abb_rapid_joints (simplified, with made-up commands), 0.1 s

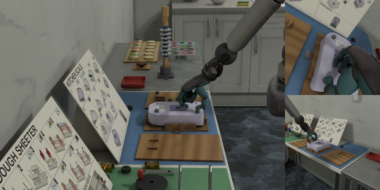R joints -80 29 -51 132 29 -1 9, 406 181 68, -1 -1 -100, 100 2 -1, 14, tips 18 26 110, 18 66 108, 7 43 74, -10 40 66, -22 39 59. Torso joints 637. Base. Camera 59 1636 641, 33 -89 -33, -94 -34 -2
MoveAbsJ [-80.4,28.6,-50.8,131.6,29.5,-0.6,8.5], v10, fine, tool0;
g_MoveTo 13.5;
Set_thumb [17.7,26.2,109.6];
Set_index [17.6,66.2,107.6];
Set_middle [6.6,43.2,74.0];
Set_ring [-10.1,39.9,65.6];
Set_little [-21.7,39.0,59.3];
Set_torso [637.0];
Set_base [0.0,0.0,0.0];

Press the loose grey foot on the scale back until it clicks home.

MoveAbsJ [-85.3,27.8,-56.4,131.6,29.7,1.9,8.5], v300, fine, tool0;
g_MoveTo 15.4;
Set_thumb [17.7,24.9,109.8];
Set_index [17.6,66.3,107.6];
Set_middle [6.6,43.2,73.7];
Set_ring [-10.1,40.2,65.0];
Set_little [-21.5,39.1,59.3];
